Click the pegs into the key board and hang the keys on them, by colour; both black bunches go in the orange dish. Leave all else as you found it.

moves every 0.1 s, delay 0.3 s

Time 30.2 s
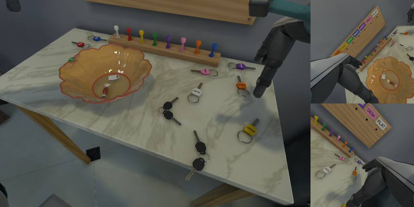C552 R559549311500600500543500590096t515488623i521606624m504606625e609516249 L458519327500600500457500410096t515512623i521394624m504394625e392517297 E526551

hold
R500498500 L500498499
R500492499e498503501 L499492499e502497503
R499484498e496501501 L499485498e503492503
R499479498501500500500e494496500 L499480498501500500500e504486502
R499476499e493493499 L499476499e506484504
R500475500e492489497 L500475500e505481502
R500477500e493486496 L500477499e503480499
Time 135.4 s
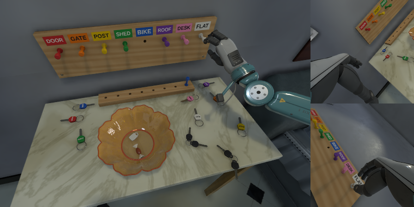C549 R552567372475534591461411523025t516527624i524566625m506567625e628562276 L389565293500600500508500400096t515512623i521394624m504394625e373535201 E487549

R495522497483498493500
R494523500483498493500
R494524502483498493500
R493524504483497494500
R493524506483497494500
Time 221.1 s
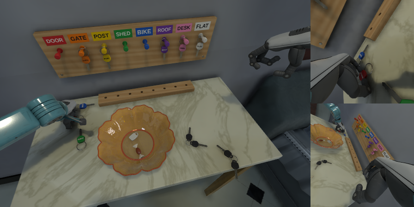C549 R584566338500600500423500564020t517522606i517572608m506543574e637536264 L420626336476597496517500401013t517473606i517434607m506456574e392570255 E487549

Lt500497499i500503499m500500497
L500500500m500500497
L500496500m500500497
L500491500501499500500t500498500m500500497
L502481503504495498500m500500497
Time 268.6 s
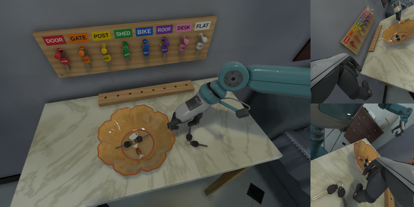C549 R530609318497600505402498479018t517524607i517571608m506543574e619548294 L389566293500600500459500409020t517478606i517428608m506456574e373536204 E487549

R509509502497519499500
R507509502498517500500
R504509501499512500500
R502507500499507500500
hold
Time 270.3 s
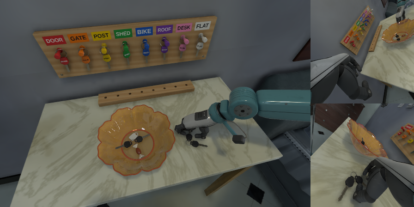C549 R537625318500600500402500521016t517525607i517569608m506543574e622551289 L389566293500600500459500409020t517478606i517428608m506456574e373536204 E487549

R500501500t500501499i500495500
Rt500499500i499500500
Rt500500499i500499499
Rt500501499i500498499m500500497
Rt500503499i501496499
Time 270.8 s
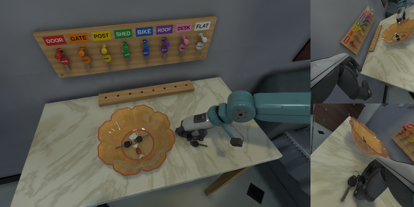C549 R537626318499600500402499521010t517528607i518563608m506543574e622552289 L389566293500600500459500409020t517478606i517428608m506456574e373536204 E487549

Rm500500497
Rm500500497
R500497500m500500497
R500491500m500500497
R500482500m500500497
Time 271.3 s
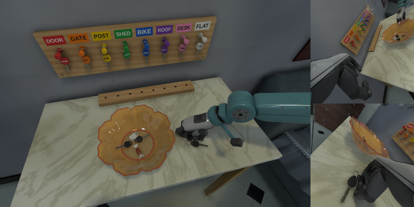C549 R537627318499600500402499521009t518529606i518563608m506543570e622552289 L389566293500600500459500409020t517478606i517428608m506456574e373536204 E487549

R500475500
R500468500
R499462501500499500500
R494459502500498500500
R486458502501495500500
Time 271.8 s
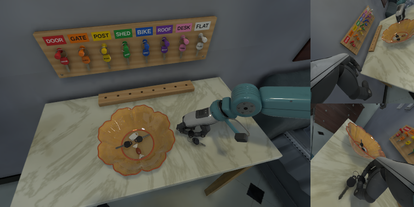C549 R537616318499600500402500521009t518529607i518563608m506543566e624548288 L389566293500600500459500409020t517478606i517428608m506456574e373536204 E487549

R476458502502492501500
R469459502502488502500e480487524
R464463499503485502500
R463467495504483501500
R464474491504483500500
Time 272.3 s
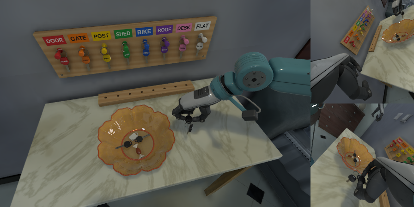C549 R530596319498600502401498512009t518529607i518563608m506543566e622544291 L389566293500600500459500409020t517478606i517428608m506456574e373536204 E487549

R466481486504482500500
R469490482504482500500
R471498480504483500500
R474509482504487499500
R479518486502492499500
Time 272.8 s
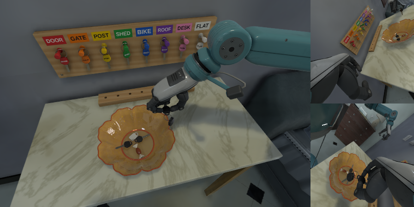C549 R509582313496600509403498477009t518529607i518563608m506543566e605538306 L389566293500600499459499409020t517478606i517428608m506456574e373536204 E487549

R489527490496496498500e487510506
R498533493490499497500e492514503
R502534496489500497500
R501531498492500497500
R500526499496500498500
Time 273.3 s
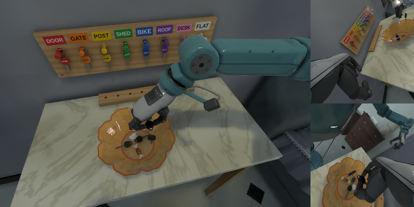C549 R501590306497600507407500464009t518529607i518563608m506543566e595541311 L389566293500600500459500409020t517478606i517428608m506456574e373536204 E487549

R500521501499500500500
R496514511505500502500
R492510522511500504500
R489512529512500504500
R488515531510500504500
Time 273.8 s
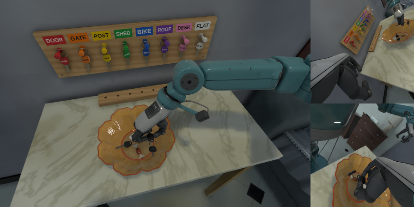C549 R501604306500600498407500464009t518529607i518563608m506543566e593549311 L389565293500600500459500409020t517478606i517428608m506456574e373536204 E487549

R489515530507500503500e488505503
R490515527504500501500
R493519517503500493500
R497523505503501486500
R500518496502501484500
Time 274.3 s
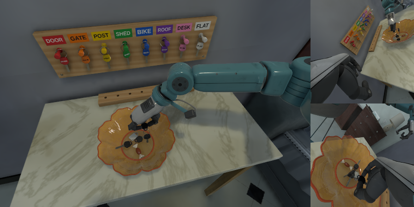C549 R494612323494599515407500464009t518529607i518563608m506543566e587553312 L389566293500600500459500409020t517478606i517428608m506456574e373536204 E487549

R503512490501501484500
R503507490501501486500
R503505491501501488500
hold
R501501498501500498500
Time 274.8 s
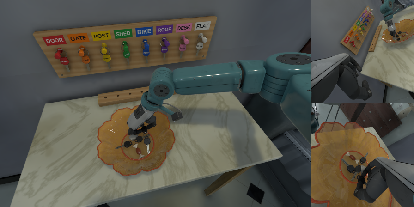C549 R495620322518597518409524465009t518529607i518563608m506543566e577552315 L389566293500600499459500409020t517478606i517428608m506456574e373536204 E487549

hold
R500500500
hold
hold
hold
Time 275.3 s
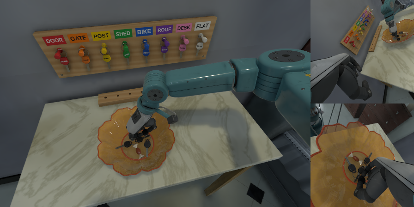C549 R496621320526595519411531466009t518529607i518563608m506543566e573551316 L389566293500600500459500409020t517478606i517428608m506456574e373536204 E487549

hold
hold
hold
hold
hold
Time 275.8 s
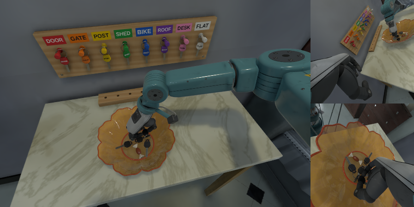C549 R496621320526595519411531466009t518529607i518563608m506543566e573551316 L389566293500600500459500409020t517478606i517428608m506456574e373536204 E487549

hold
hold
hold
hold
hold
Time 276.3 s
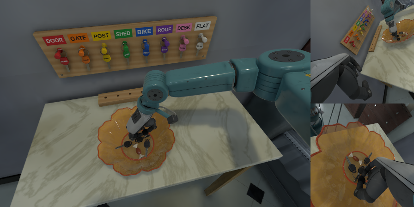C549 R496621320526595519411531466009t518529607i518563608m506543566e573551316 L389566293500600500459500409020t517478606i517428608m506456574e373536204 E487549

hold
hold
hold
hold
hold
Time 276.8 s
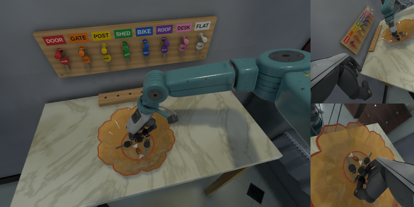C549 R496621320526595519411531466009t518529607i518563608m506543566e573551316 L389566293500600500459500409020t517478606i517428608m506456574e373536204 E487549

hold
hold
hold
hold
hold
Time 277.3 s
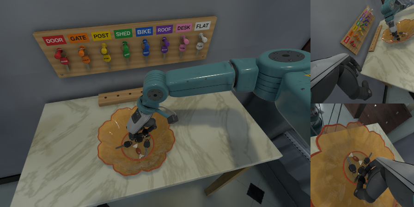C549 R496621320526595519411531466009t518529607i518563608m506543566e573551316 L389566293500600500459500409020t517478606i517428608m506456574e373536204 E487549

Rt500501499i500497498m500501499
Rt500501500i500499500m500501500
Rt500499500i500501500m500499500
Rt500498500i500502500m500499501
Rt500497500i500503500
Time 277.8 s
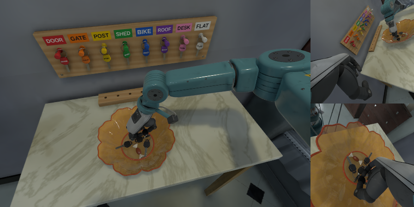C549 R496621320526595519411531466009t518529607i518563608m506544566e573551316 L389566293500600500459500409020t517478606i517428608m506456574e373536204 E487549

Rt500497500i500503500
Rt500497500i500505500
hold
Rt499499500
Ri499502500
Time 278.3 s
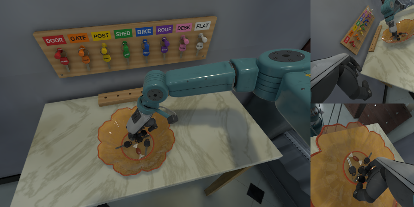C549 R496621320526595519411531466014t518526607i518566608m506543566e573551316 L389566293500600500459500409020t517478606i517428608m506456574e373536204 E487549

hold
hold
R500498500
R500494500
R500487500m500500501
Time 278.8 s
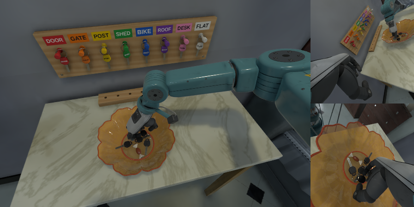C549 R496621320526595519411531466017t517525607i517570608m506543566e573551316 L389566293500600500459500409020t517478606i517428608m506456574e373536204 E487549

R500474500i500499500m500500504
R500463500m500500506e502477502
R500456500m500500506
R500453500
R500452500
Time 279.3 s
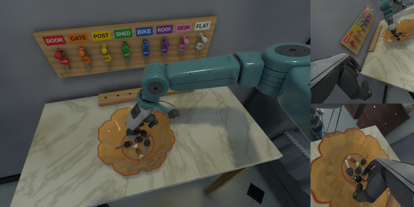C549 R496611320526595519411531466017t517525607i517570608m506543570e574545316 L389566293500600500459500409020t517478606i517428608m506456574e373536204 E487549

R500455500
R500467500m500501501
R500480500
R500491500
R500498500
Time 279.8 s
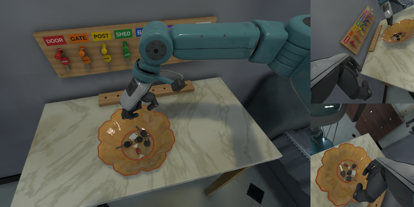C549 R496589320526595519411531466017t517525607i517569608m506543573e575535317 L389566293500600500459500409020t517478606i517428608m506456574e373536204 E487549

hold
hold
hold
hold
hold
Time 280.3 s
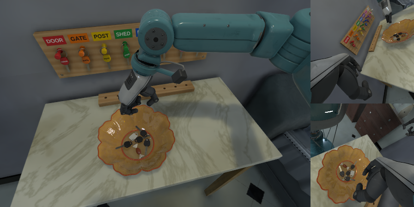C549 R496586320526595519411531466017t517525607i517569608m506544574e575533317 L389566293500600500459500409020t517478606i517428608m506456574e373536204 E487549

hold
hold
hold
hold
hold
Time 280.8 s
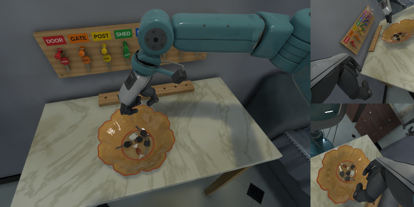C549 R496586320526595519411531466017t517525607i517569608m506544574e575533317 L389566293500600500459500409020t517478606i517428608m506456574e373536204 E487549

done
